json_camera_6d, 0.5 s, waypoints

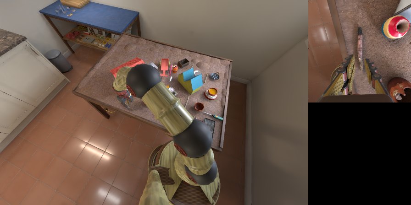R -228 21 964, -1 47 88, 51 -76 40, 26. Base. Head 4 62. Camera 933, 0 -47 -88
{"arm": {"position": [-0.228, 0.021, 0.964], "rotation": [-0.861, -0.452, 0.233, 0.509, -0.760, 0.404], "gripper": 0.026}, "base": [0.000, 0.000, 0.000], "head": [0.074, 1.082]}

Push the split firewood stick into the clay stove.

{"arm": {"position": [-0.230, 0.028, 0.981], "rotation": [-0.859, -0.455, 0.235, 0.512, -0.759, 0.403], "gripper": 0.026}, "base": [0.000, 0.000, 0.000], "head": [0.073, 1.080]}
